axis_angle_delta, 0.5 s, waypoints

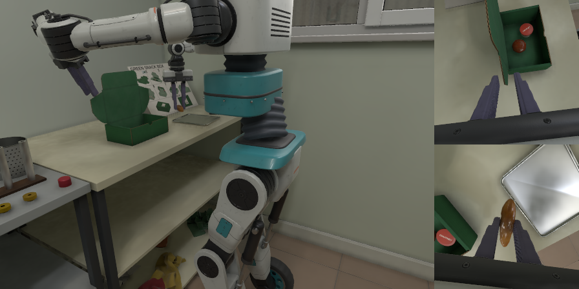R 469 -214 874, 0 0 -100, -67 -75 0, 27. L 592 156 987, 3 -47 -88, -100 0 -3, 30. Base. Camera -336 837 1143, 47 -82 -33, -87 -50 -1

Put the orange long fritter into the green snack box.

right position: 5.2 14.5 1.4; rotation: 0.00 0.00 1.00 30.0; gripper: 2.6
left position: 0.0 0.0 0.0; rotation: -0.97 0.07 -0.22 0.1
base: 0.0 0.0 0.0
